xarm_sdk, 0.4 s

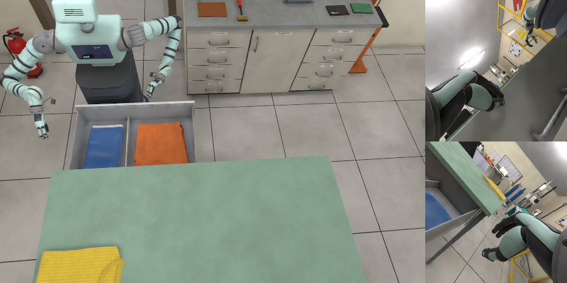R 524 -240 871, 25 3 -97, 96 10 25, 37, tips 13 15 105, 18 64 106, 3 64 106. L 236 273 778, 70 -33 -63, -57 28 -77, 0, tips 13 -34 104, 18 -45 105, 4 -46 105. Base. Camera 1409 453 2289, -48 10 -87, 9 99 6
right.set_servo_cartesian([523.6, -240.2, 871.3, 165.2, 0.0, 96.1])
right.set_gripper_position(385)
right.move_thumb(12.9, 14.6, 104.6)
right.move_index(17.9, 63.8, 105.5)
right.move_middle(3.4, 63.6, 105.8)
left.set_servo_cartesian([236.0, 272.7, 778.3, -129.4, 0.1, -115.6])
left.set_gripper_position(0)
left.move_thumb(12.7, -34.4, 104.1)
left.move_index(17.6, -44.9, 105.3)
left.move_middle(3.5, -45.6, 105.0)
base.move(0.0, 0.0, 0.0)

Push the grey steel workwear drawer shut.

right.set_servo_cartesian([523.7, -240.7, 871.1, 165.2, 0.0, 96.1])
right.set_gripper_position(384)
right.move_thumb(13.0, 14.7, 104.6)
right.move_index(17.8, 64.1, 105.5)
left.set_servo_cartesian([238.7, 237.9, 742.9, -131.1, 0.0, -107.7])
left.move_thumb(16.1, -60.1, 92.0)
left.move_index(16.1, -26.4, 96.7)
left.move_middle(4.0, -36.0, 100.5)
